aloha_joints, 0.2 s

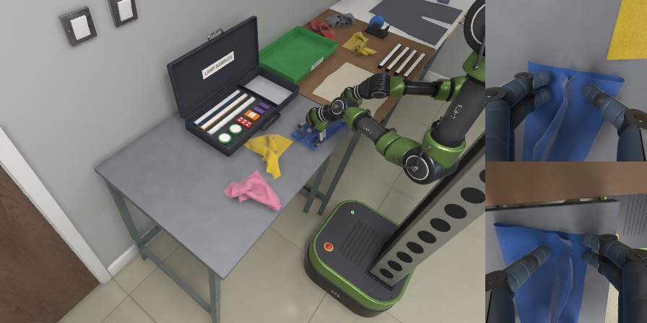R joints -26 -18 100 -26 -42 -141, 397 -108 827, 9 0 -100, -100 -2 -9, 34, tips 0 -26 145, 12 25 146, -12 25 146. L joints -25 -12 95 -26 -43 -141, 436 100 828, 9 0 -100, 100 1 9, 34, tips 0 26 146, 12 -25 147, -12 -25 147. Torso joints 758. Base. Camera 115 1000 1761, 37 -52 -77, -77 -63 5
[-0.433, -0.216, 1.657, -0.462, -0.758, -2.469, 0.27, 0.000, 0.026, 0.146, 0.012, -0.025, 0.147, -0.012, -0.025, 0.147, -0.456, -0.318, 1.740, -0.462, -0.738, -2.468, 0.27, 0.000, -0.026, 0.145, 0.012, 0.025, 0.146, -0.012, 0.025, 0.146, 0.758, 0.000, 0.000, 0.000]

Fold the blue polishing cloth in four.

[-0.443, -0.221, 1.641, -0.568, -0.687, -2.380, 0.28, 0.000, 0.026, 0.146, 0.012, -0.025, 0.147, -0.012, -0.025, 0.147, -0.460, -0.328, 1.728, -0.557, -0.656, -2.382, 0.27, 0.000, -0.026, 0.145, 0.012, 0.025, 0.146, -0.012, 0.025, 0.146, 0.758, 0.000, 0.000, 0.000]
